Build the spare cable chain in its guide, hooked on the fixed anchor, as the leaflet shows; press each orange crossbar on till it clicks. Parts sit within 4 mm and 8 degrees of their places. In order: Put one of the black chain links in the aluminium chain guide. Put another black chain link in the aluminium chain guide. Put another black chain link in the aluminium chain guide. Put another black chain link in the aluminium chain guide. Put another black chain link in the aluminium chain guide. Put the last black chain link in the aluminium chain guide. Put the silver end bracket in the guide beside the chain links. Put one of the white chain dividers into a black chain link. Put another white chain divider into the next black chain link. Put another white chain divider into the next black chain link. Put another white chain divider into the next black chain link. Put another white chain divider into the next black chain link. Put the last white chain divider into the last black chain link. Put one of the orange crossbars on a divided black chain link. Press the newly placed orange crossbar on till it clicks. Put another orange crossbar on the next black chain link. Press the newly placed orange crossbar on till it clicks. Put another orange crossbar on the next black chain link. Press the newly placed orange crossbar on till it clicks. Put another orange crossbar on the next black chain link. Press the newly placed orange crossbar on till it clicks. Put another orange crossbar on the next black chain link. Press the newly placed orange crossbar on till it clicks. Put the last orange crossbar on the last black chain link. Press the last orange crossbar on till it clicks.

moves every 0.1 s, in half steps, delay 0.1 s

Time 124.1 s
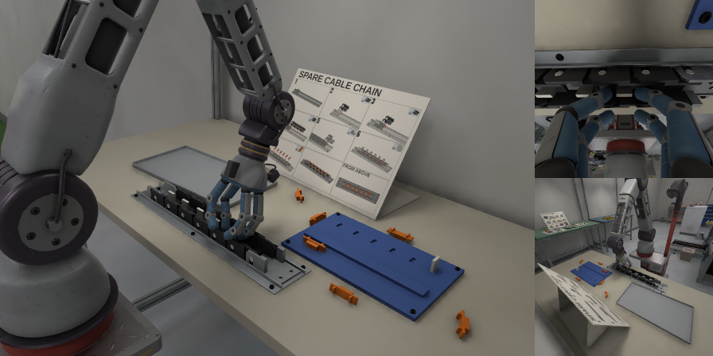C524 R482612437470591472570501429031t518477647i518523646m482523646r482477646e461478416

R544452490501522494500i500501500m500501500r500499500
R573468485501536490500
R600486481503548490500
R613494477503554490500
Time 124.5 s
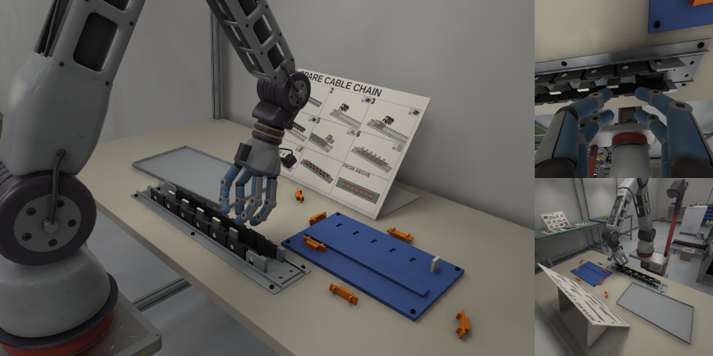C524 R491603435469592478558500419031t518477647i518524646m482523646r482477646e460475409

R619500478503558490500
R621502478503558492500
R623502478503560494500
R625502478503560496500
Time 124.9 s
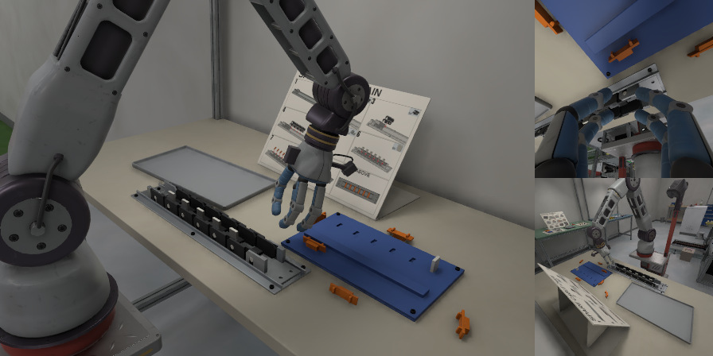C524 R515603431469595493521500402032t518477647i518524646m482524646r482476646e472479404

R625500478504560499500
R625500476504558501500
R627498477503558505500
R629500477505560507500
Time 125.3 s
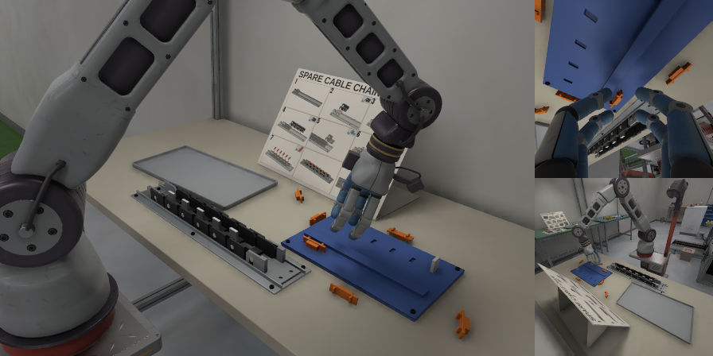C524 R542603427469595509478502403032t518477647i518524646m482524646r482476646e487487398

R627502477505558509500
R621504478504554511500
R600512483503544509500
R571526486503532507500
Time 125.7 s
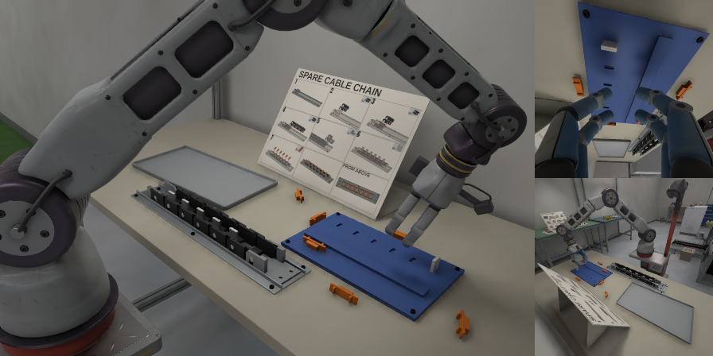C524 R568603423469592524440501420032t518477647i518524646m482524646r482476646e503502393

R539532494501518504500
R517530496
R502518502
hold
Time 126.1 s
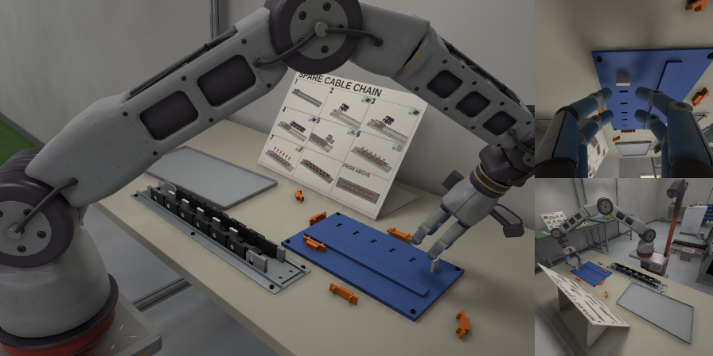C524 R578608421470591530429499430032t518477647i518524646m482524646r482476646e511512390

hold
hold
R500500500
R500504500
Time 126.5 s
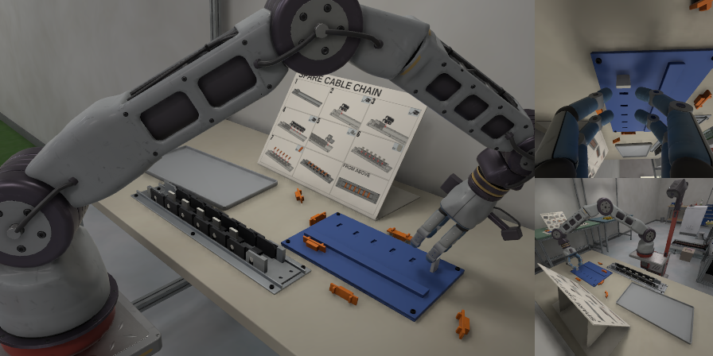C524 R578610421470591530429500430032t518477647i518524646m482524646r482476646e511512391

R500512500
R500518498
R500520498502500498500
R500516500t500505499i500497500m500497500r500502500
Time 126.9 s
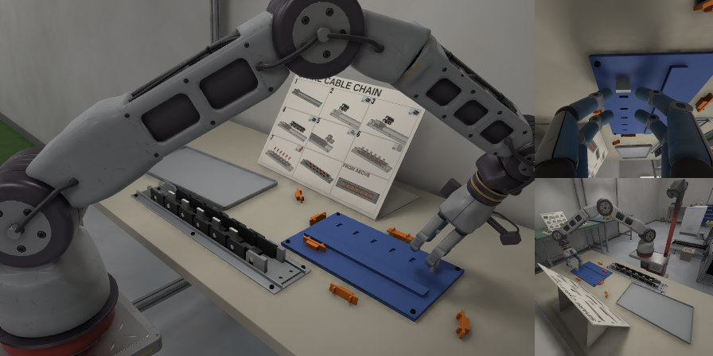C524 R578612421470591530429500430032t518477647i518524646m482524646r482476646e512513391

R500510500t500506499i500494500m500494500r500506500
R500506500i500496500m500496500r500509500
Rt500505500i500496500m500496500r500504500
Ri500496500m500496500r500504500
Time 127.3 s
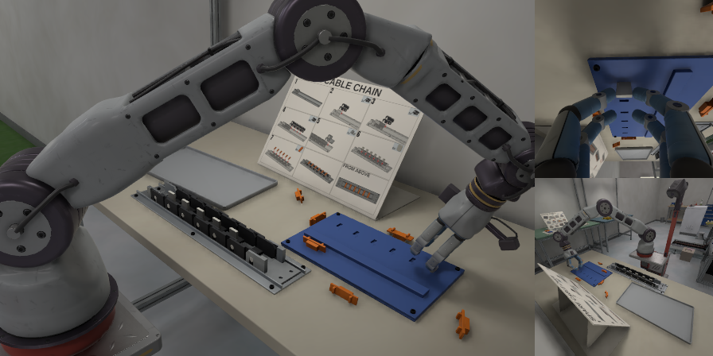C524 R578614421471591531429501430022t518482646i518520646m482519646r482482646e512513390

Ri500496500
Rt500504498i500494498m500495498r500506498
R500496500t500515494i500479491m500481492r500519492
R500490500t500523488i500468483m500471484r500530484
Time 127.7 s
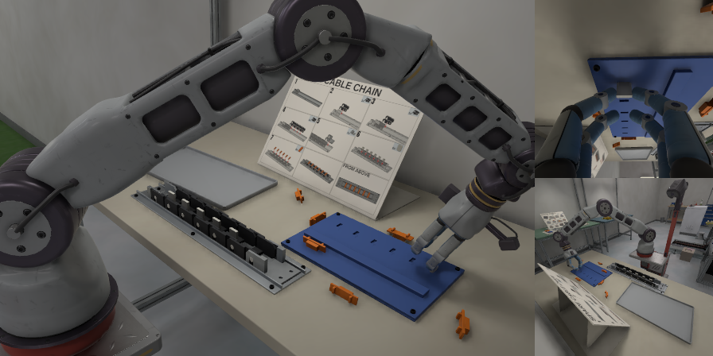C524 R578614421471591531429501430018t518484646i518518647m482515645r482487645e512513390

R498476500t500522489i500469484m500476487r500524486
R492456501500496500500t500521490i500471486m500483491r500517491
R473446502498486498500t500518492i500473488m500486493r500514493
R443452505497472493500t500517493i500474489m500487494r500513494
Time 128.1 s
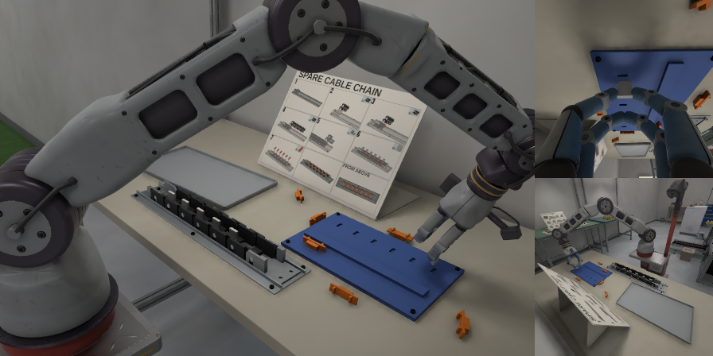C524 R577608421471591530430501428016t518486646i518517646m482506642r482496642e511511390

R409466511496456489500i500475489r500512494
R381484512494440487500t500516494i500476490m500489495r500511495
R365496512494432489500t500515494i500478491m500490496r500510496
R361500511493428491500t500514495i500480492m500492497r500508497
